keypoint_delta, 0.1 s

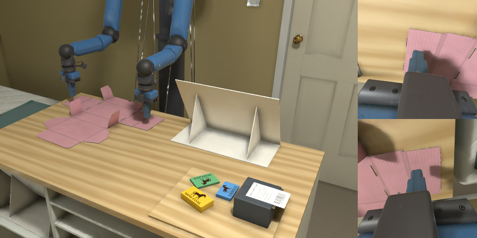R -550 678 1690, 0 100 -1, -85 1 52, 0. L -142 679 1437, 0 100 0, -85 0 53, 0. Base. Camera 737, 0 44 90, 100 0 0

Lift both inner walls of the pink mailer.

R477515550499500500499500500 L554514504497500502505499497 B500500500
